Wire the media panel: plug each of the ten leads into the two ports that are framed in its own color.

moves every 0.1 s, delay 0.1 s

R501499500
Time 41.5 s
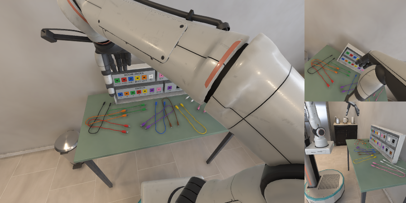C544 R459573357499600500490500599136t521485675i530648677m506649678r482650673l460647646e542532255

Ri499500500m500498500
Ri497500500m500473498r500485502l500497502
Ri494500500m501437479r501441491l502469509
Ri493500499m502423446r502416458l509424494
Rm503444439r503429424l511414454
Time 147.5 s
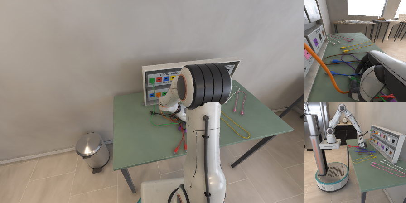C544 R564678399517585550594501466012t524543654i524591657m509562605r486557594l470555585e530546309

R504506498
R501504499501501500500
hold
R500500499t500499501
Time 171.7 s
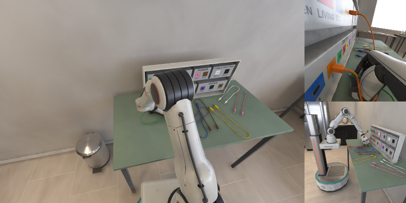C544 R525680417511586549599485505006t524547655i525587657m509561605r486557594l469555584e513554316

R499497499t500500499i500497498
R499498499t501508496i502489495m500500497r500500497l501501498
R498498498t503518491i504481490m500500495r500500496l501501496
R498499498t503523489i504478488r500500496
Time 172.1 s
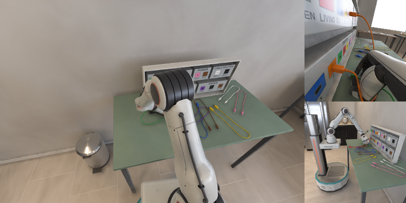C544 R524679417511586549599484505000t525551652i526580654m509561603r486557592l470556583e513554315

R498499499t499493504i498508504m500500503r500500503l500500502
Rt499489506i498511506r500500503l500500503
Rt498487506
Rt499491504i499504502r500500501l500499501
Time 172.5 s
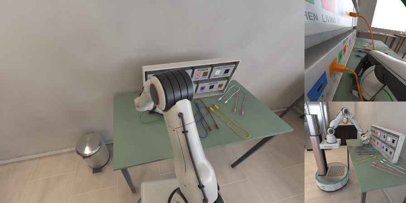C544 R523679417511586549599485505003t524548655i526584656m509561605r486557593l470556584e512554315

hold
Ri499500500
R501499499t500496499i499503500
R504496499500500501500t500493499i499507500
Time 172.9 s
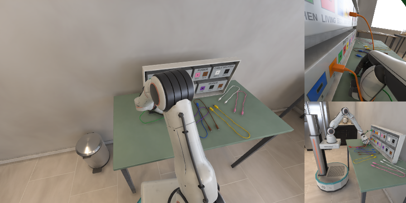C544 R523679417511586549599485505008t524544657i525585657m509561605r486557594l469555584e512554315

R507493498500500503500t500493498
R509495498501500504500
R510497498501500505500
R510499497500500506500t501500499
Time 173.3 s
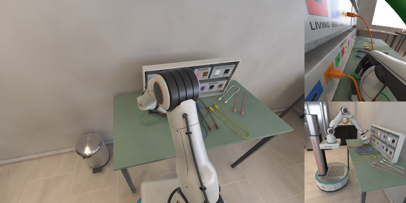C544 R527677416506587550599490505018t524537655i525591657m509561605r486557594l469555584e516551313

R509499497500500506500t501502500
R509500497500500506500t501504500
R508499498500500505500t500504500
Rt500503500
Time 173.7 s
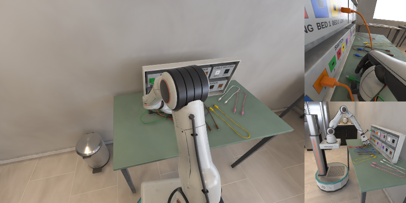C544 R530677416498587550600499505015t525540655i525591657m509561605r486557594l469555584e520549311

R501499498500500501500
hold
hold
hold
